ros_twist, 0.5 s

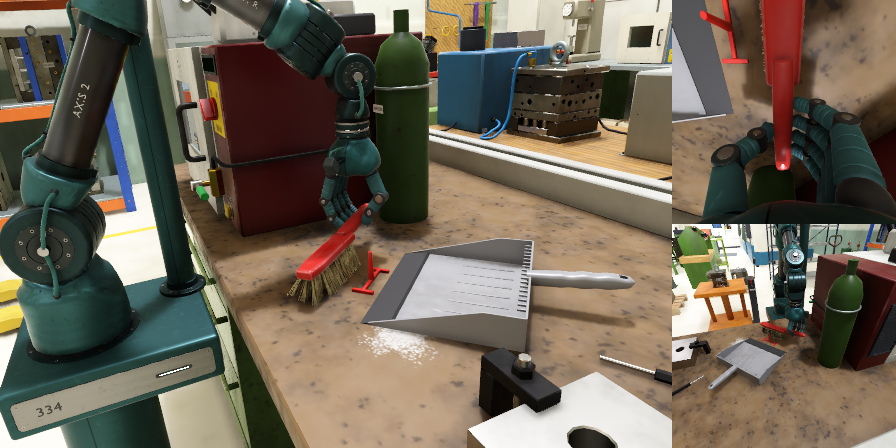R 103 489 940, 0 0 -100, -74 -68 0, 17, tips 0 -19 144, 35 16 146, 12 16 146, -12 15 146, -35 14 146. Camera 844 131 1244, -86 37 -36, 41 91 -6

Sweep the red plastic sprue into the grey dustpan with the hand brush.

twist: {linear: {x: 0.208, y: 0.192, z: 0.011}, angular: {x: -0.01, y: 0.00, z: 0.01}}
gripper: {position: 0.002}
thumb: {thumb_x: 0.000, thumb_y: 0.000, thumb_z: 0.000}
index: {index_x: 0.000, index_y: 0.000, index_z: 0.000}
middle: {middle_x: 0.000, middle_y: 0.000, middle_z: 0.000}
ring: {ring_x: 0.000, ring_y: 0.000, ring_z: 0.000}
little: {little_x: 0.000, little_y: 0.000, little_z: 0.000}
